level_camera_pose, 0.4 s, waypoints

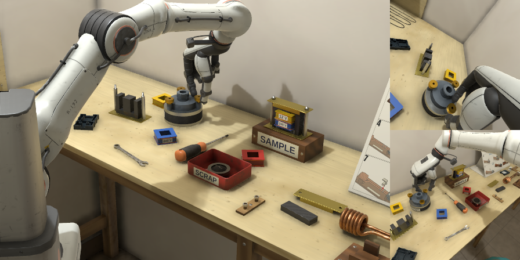R 14 712 1717, 0 100 1, -48 -1 88, 18, tips 21 39 176, 22 95 178, 9 62 105, -14 57 93, -30 56 85. Base. Camera 799, 0 43 90, 100 -1 0
R504678679500600501452499588018t500500500i500500500m500500500r500500500l500500500 B500500500

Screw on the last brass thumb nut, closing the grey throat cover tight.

R504678679500600501453499588013t501504500i500497500
